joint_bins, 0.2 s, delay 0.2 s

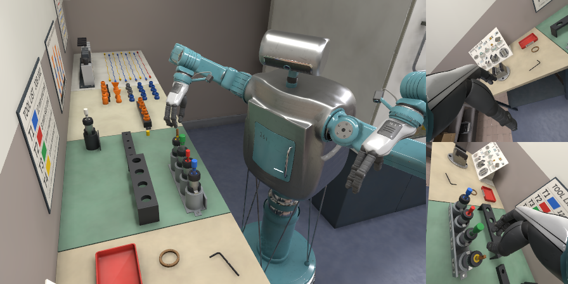R joints 132 66 -92 130 91 -75 45, 441 -211 1081, 0 0 -100, 93 38 0, 25, tips 15 28 124, 23 67 125, 6 68 125. L joints 38 90 32 120 102 -109 32, 339 412 1181, 0 0 -100, -100 0 0, 96, tips 15 12 123, 21 -106 124, 4 -106 125. Torso joints 234. Base. Camera 980 618 1604, -56 -65 -52, -77 63 4

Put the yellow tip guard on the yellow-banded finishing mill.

119 160 129 125 133 132 88 67 128 123 129 129 130 129 128 129 129 128 128 128 128 128 128 128 255 128 128 128 128 128 128 128 128 128 128 128 128 128
